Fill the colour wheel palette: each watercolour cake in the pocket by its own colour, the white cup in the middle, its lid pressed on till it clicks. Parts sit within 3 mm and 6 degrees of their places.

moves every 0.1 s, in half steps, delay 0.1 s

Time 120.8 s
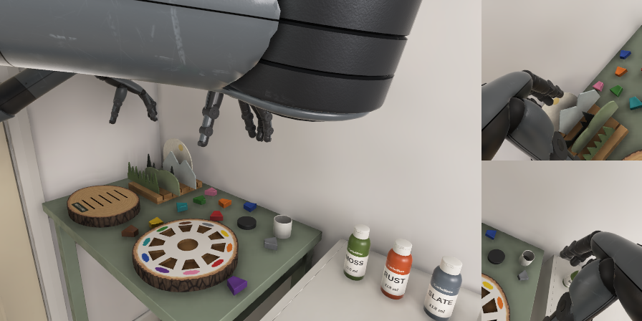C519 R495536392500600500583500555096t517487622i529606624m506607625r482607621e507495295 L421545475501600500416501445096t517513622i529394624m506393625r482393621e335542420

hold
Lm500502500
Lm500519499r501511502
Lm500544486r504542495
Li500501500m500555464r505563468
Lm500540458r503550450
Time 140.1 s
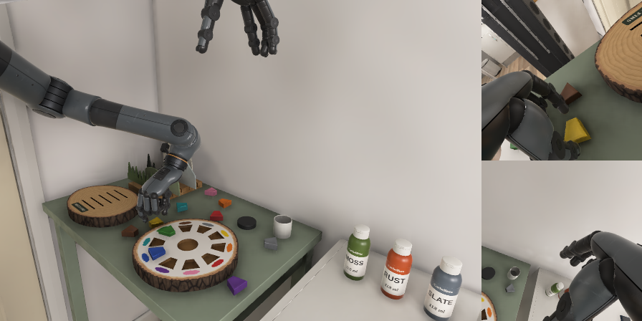C519 R495496392500600500583500555096t517487622i529606623m506607625r482607621e507477300 L445604434500600500560500580025t517482624i526425625m506456574r487460566e380529445

L500512498t500497500i500504500
L500506500t500495500i500506500
L500502500t500495500i500506500
Lt499495500i499506500
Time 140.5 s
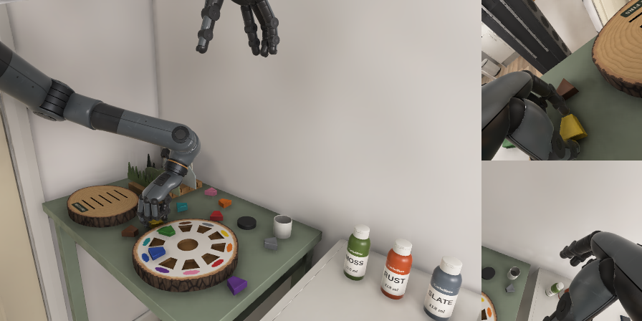C519 R494496392500600500583500555096t517487622i529606623m506607625r482607621e507477300 L445606434500600500560500580019t517479624i526430625m506456574r487460566e381530445

Lt499495500i499506500
Lt500498499i500503499
Lt501494498i499506498m500500499r500500499
Lt502490498i499510497m500500497r500500497
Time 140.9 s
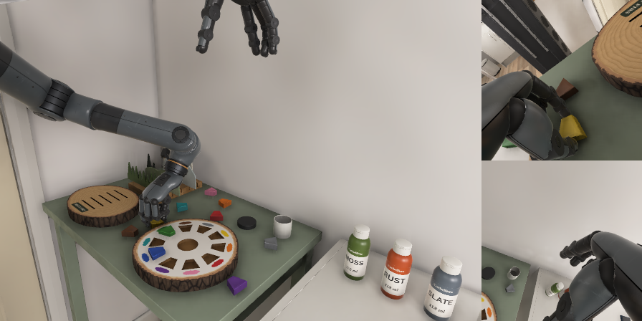C519 R494496392500600500583500555096t517487622i529606623m506607625r482607621e507477300 L445606434500600500560500580016t516477624i525433625m506456574r487460566e380530445

Lt502487497i499512496
L502494500m500500497r500500497
L509464496m500500497r500500497
L526434487502502500500i499512497m500500497r500500497e510476514
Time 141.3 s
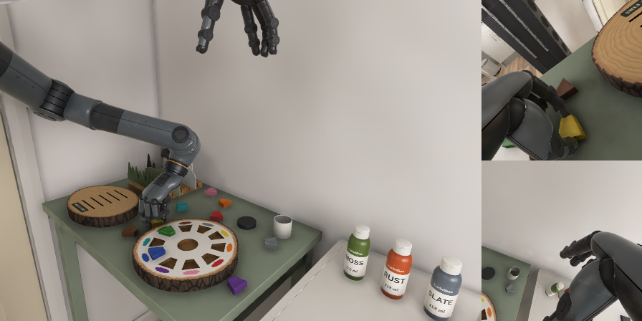C519 R495496392500600500583500555096t517487622i529606623m506607625r482607621e507477300 L445605433500600500560500580014t516475623i525434625m506456571r487460563e380529446

L559436471503506497500m500500497r500500497
L590458455503508495500
L606480445503508495500m500500497r500499497
L610494444505508495500
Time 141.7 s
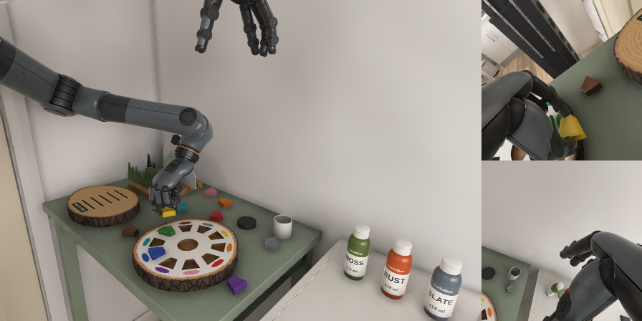C519 R494495392500600500583500555096t517487622i529606623m506607625r482607621e507477300 L460594426503600502563497577014t516475623i525434625m506456567r487460559e394527443

L608500445505508495500m500500497
L599502449505508495500t503488498m500499498r500499499
L578508458505508495500
L555514472503506495500
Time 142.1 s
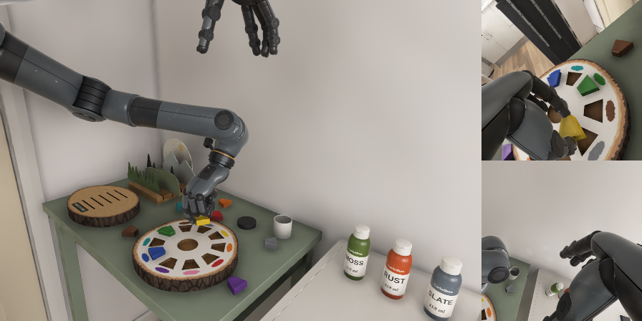C519 R495496392500600500583500555096t517487622i529606623m506607625r482607621e507477300 L482594415506600505568492573014t516475623i525434625m506455564r487458557e415526432

L530512487501502496500
hold
hold
hold
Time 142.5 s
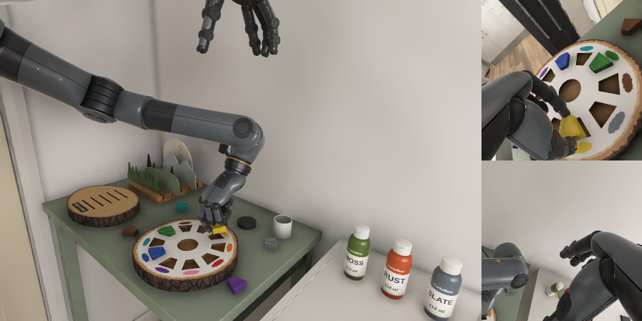C519 R495496392500600500583500555096t517487622i529606623m506607625r482607621e507477300 L488596412507600506569491572015t516475624i525434625m506455564r487458557e418526429

hold
hold
L499510496501502498500
L499518496503504497500
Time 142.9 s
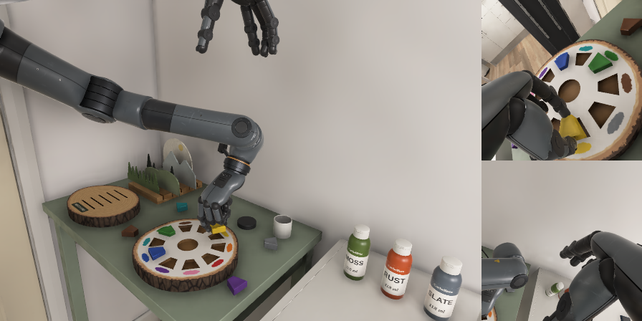C519 R495496392500600500583500555096t517487622i529606623m506607625r482607621e507477300 L488596412508599506569490572015t516475624i525434625m506455564r487458557e418527429

L499518496
L500512498
L500508498
L498504499
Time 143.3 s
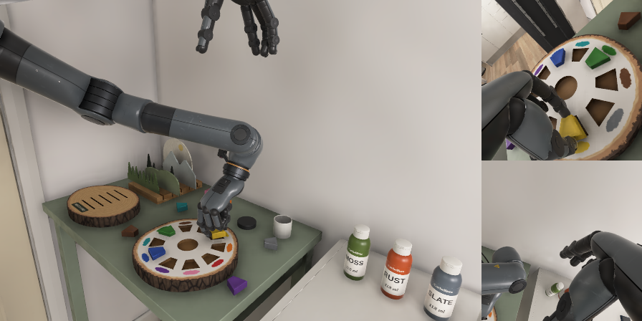C519 R495496392500600500583500555096t517487622i529606623m506607625r482607621e507477300 L488599412509599507570488571015t516475624i525434625m506455564r487458557e418527428

L495502497498500500500
L493500498499500502500
L498502499496500509500
L502504501493500512500
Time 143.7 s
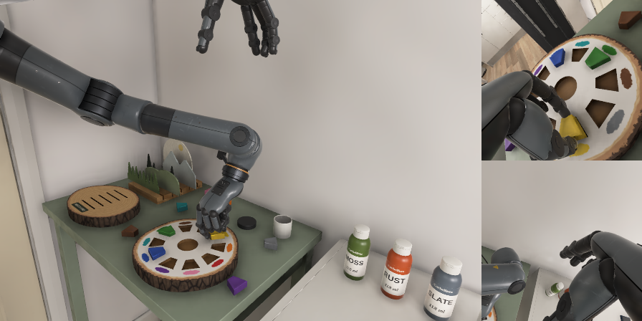C519 R494496392500600500583500555096t517487622i529606623m506607625r482607621e507477300 L487600411508599506570490571015t516476624i525434625m506455564r487458557e419527427

L504504501493500512500
L502502501496500507500t502490498i499509497
L502498500t501497499i500503499
Lt500501500i500499500
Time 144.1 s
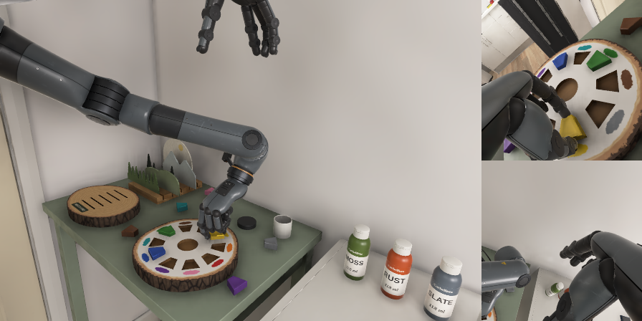C519 R495496392500600500583500555096t517487622i529606623m506607625r482607621e507477300 L487601411500600502570498571015t516476624i525434625m506455564r487458557e424526423

L500498500t500501500i500499500
Lt500502500i500498500
Lt500502500i500498500
Lt500505500i500494500m500500502r500501501
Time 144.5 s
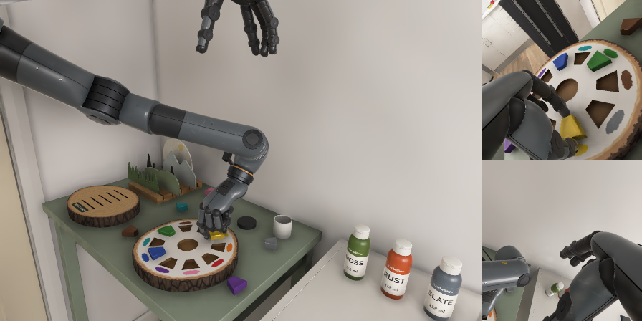C519 R495496392500600500583500555096t517487622i529606623m506607625r482607621e507477300 L487600411501600502570498571018t516478624i525432625m506455564r487458557e424526423

Lm500501505r500501505
Lm500502507r500501505
L501496498500498500500t500501500m500501507r500501506
L505480488500490500500t501500500m500500505r500501505
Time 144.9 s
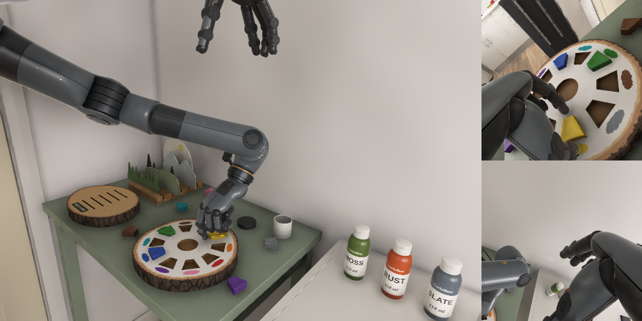C519 R494496392500600500583500555096t517487622i529606623m506607625r482607621e507477300 L487600411501600502570498571025t516482624i526426625m506457570r487459562e424526423

L510464475500478500500m500499503
L519472458500464500500m500500502r500500502
L524488447498452500500e490508502
L526498440498448500500m500500501
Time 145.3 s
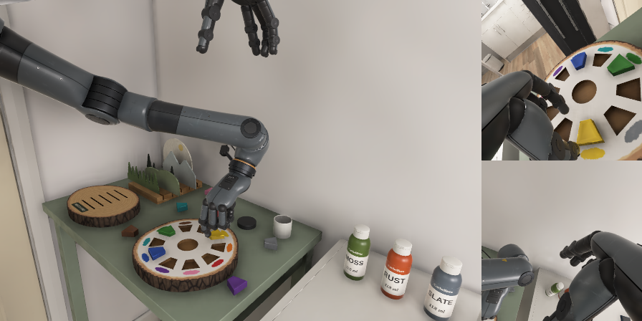C519 R494496392500600500583500555096t517487622i529606623m506607625r482607621e507477300 L490595405500600502554498584025t517482624i526426625m506456574r487460566e421527425

L526500440498448500500
L526502438498446499500
L526502440500446498500
L525500442500448498500
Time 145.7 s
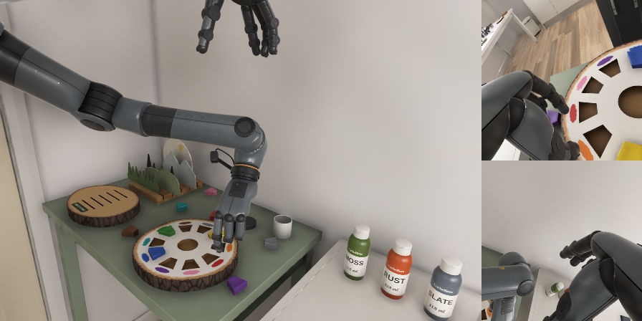C519 R495496392500600500583500555096t517487622i529606623m506607625r482607621e507477300 L496595391499600501517499599025t517482624i526426625m506456575r487460566e418532424

L523502445500454498500
L519510458500462498500
L512516472500474498500
L505512486500488498500
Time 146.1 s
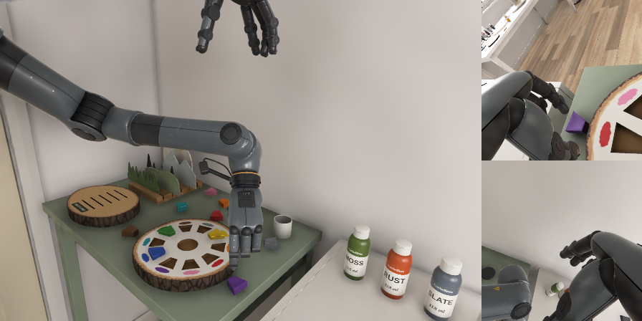C519 R495496392500600500583500555096t517487622i529606623m506607625r482607621e507477300 L501596381499600500485500599025t517482624i526426625m506456575r487460566e414536422

hold
L500500500
hold
L499502496
L491508473
